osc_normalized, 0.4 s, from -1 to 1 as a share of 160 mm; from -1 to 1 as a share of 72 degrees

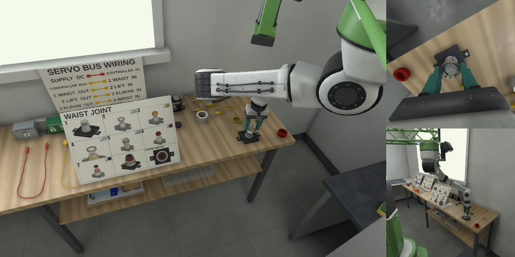R 685 132 77, -1 -1 -100, -30 95 0, 46. Base. Camera -173 212 895, 67 16 -72, 27 -96 4

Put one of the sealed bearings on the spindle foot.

[-0.001, 0.003, -0.146, 0.000, 0.000, 0.000, 0.24, 0.000, 0.000, 0.000]
